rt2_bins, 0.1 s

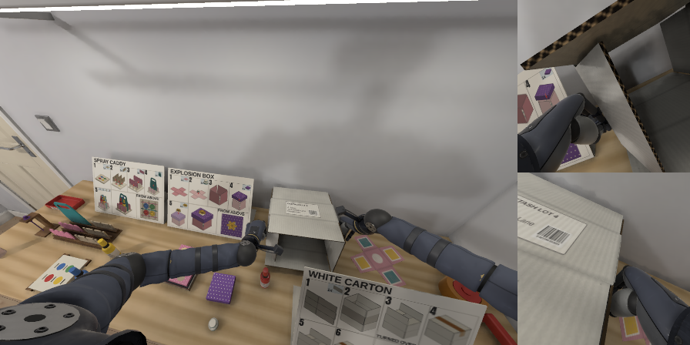R 581 -177 920, -26 24 -94, 97 0 -26, 0, tips 13 51 121, 21 47 124, 5 51 125, -13 51 121, -28 53 110. L 538 113 884, 34 -12 -93, -93 -17 -31, 0, tips 13 -51 121, 21 -45 123, 4 -53 126, -12 -51 122, -28 -53 109. Base. Camera 132 23 1565, 75 21 -63, 27 -96 0

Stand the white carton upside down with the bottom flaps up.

0 126 127 136 126 142 128 255 128 128 128 128 128 128 128 128 128 128 128 128 128 128 128 124 127 137 126 142 128 255 128 128 128 128 128 128 128 128 128 128 128 128 128 128 128 128 128 128
